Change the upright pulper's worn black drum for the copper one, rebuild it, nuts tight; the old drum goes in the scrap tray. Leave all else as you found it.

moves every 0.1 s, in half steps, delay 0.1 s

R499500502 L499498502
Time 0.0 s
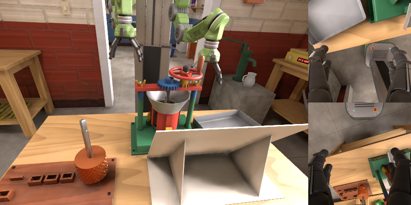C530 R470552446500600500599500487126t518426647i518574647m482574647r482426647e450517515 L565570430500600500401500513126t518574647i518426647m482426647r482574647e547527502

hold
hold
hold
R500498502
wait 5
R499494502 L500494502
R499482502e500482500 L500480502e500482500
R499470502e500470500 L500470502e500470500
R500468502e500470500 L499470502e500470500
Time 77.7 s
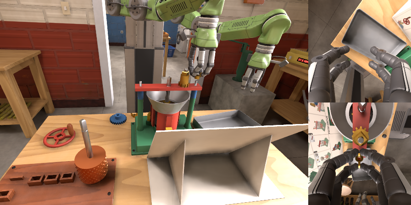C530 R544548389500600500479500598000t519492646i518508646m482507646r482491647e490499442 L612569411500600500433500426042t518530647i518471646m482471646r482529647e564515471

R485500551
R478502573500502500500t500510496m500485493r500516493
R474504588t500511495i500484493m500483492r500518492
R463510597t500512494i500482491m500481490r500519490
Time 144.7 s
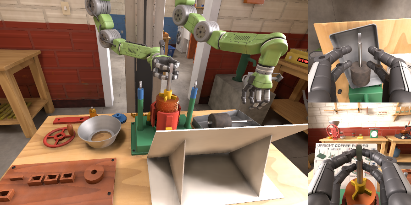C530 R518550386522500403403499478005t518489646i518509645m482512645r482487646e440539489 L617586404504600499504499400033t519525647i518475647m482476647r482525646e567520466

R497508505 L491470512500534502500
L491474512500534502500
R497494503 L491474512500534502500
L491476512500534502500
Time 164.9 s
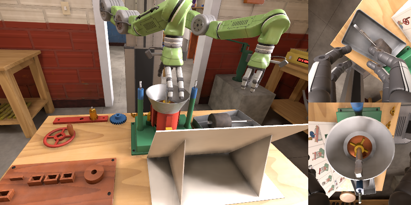C530 R518562385500600500486500599126t519400627i518601629m482602628r482398629e473514447 L612569411500600500433500426033t519525647i518475647m482476647r482525646e564513471

R497498503
hold
R499494502t500503503i500497502m500497502r500503502
R499476502t500509508i500490506m500490506r500510506
R496456501t500512510i500487508m500487508r500513508
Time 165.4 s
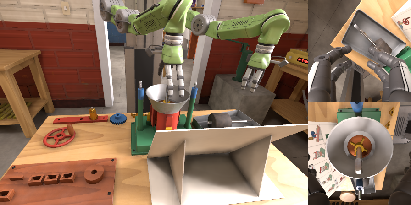C530 R518561385500600500486500599126t519401629i518599631m482600630r482400630e473513447 L612569411500600500433500426033t519525647i518475647m482476647r482525646e564513471

R494448501t500512509i500488508m500487508r500513508
R490448502t500512509i500489508m500488508r500511508
R482460502t500511507i500488508m500488508r500512508
R471474501t500511506i500487507m500489507r500512507
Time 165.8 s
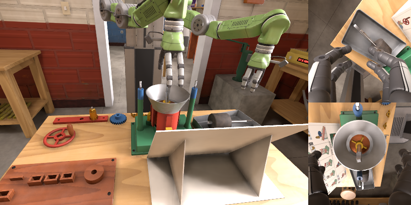C530 R517550385500600499486501599126t519417641i518585640m482585640r482415640e473508446 L612569411500600500433500426033t519525647i518475647m482476647r482525646e564513471

R455488500t500510504i500486505m500489506r500513506
R440494498i500488502m500489503r500512503
R419500498t500505501i500490501m500489502r500510502
R403502496t500504500i500488500m500489500r500511500
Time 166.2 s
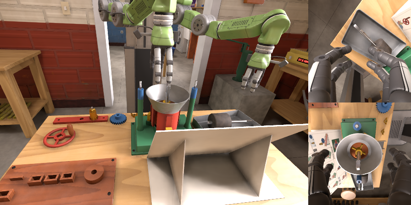C530 R507548385500600500486500599123t519429647i518568646m482571647r482430647e468507448 L612569411500600500433500426033t519525647i518475647m482476647r482525646e564513471

R395502498t500505500i500488500m500488500r500511500
R395502498t500508500i500488500m500489500r500511500
R394502496t500510500i500488500m500488500r500511500
R394502496t500510500i500488500m500488500r500511500
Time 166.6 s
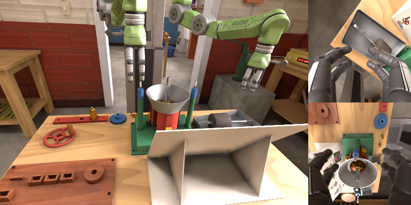C530 R485549384501600500486501599101t519437647i518554647m482556647r482444647e458508452 L612569411500600500433500426033t519525647i518475647m482476647r482525646e564513471

R394504496t500509500i500488500m500488500r500511500
R392506497t500508500i500488500m500488500r500511500
R393508501t500509500i500495500m500489500r500512500
R397514506t500509500i500495500m500495500r500505500
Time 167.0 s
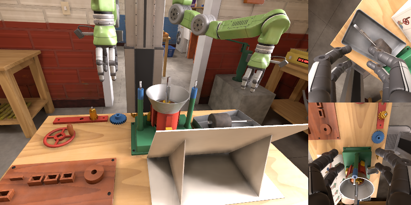C530 R462550383501600500486500599074t519449647i518539647m482542647r482457647e449509456 L612569411500600500433500426033t519525647i518475647m482476647r482525646e564513471

R398526514t500510500m500496500r500505500
R404536521t500510500
R415548530t500500499i500496500m500496500r500504500
R425560538t500504499i500490498m500489498r500511498
